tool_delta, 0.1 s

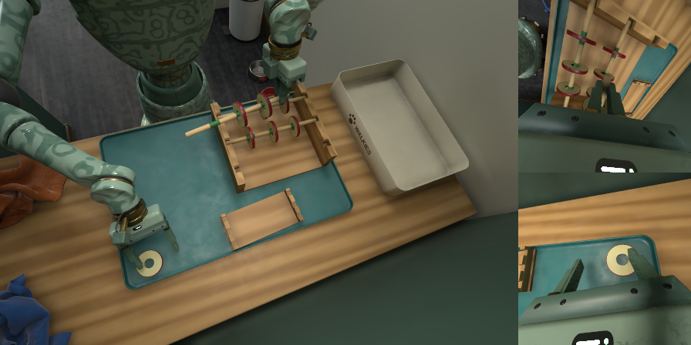R -170 684 20, 33 70 -63, -89 0 -46, 80. L 123 539 408, 13 97 -23, 47 -26 -84, 10. Base. Camera 1527, 11 93 34, 99 -12 0

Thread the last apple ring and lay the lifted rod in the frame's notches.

R503513498487501512500 L500500500500500500490 B500500500
